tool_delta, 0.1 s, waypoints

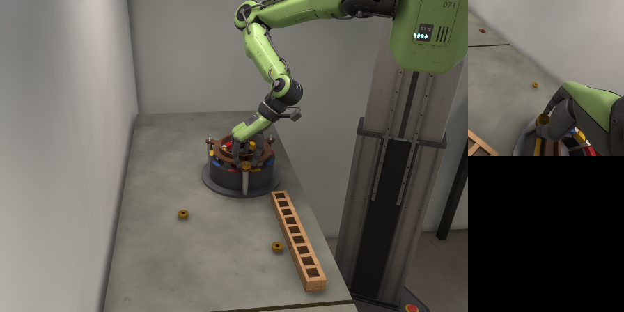R 45 612 1016, -1 100 -2, -97 -2 -25, 13, tips 16 27 124, 15 67 126, 7 45 70, -10 42 62. Base. Camera 725, 1 50 86, 100 -2 0

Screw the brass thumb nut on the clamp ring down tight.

R501499501500500500505t496497500i503504500m500500499r500500500 B500500501
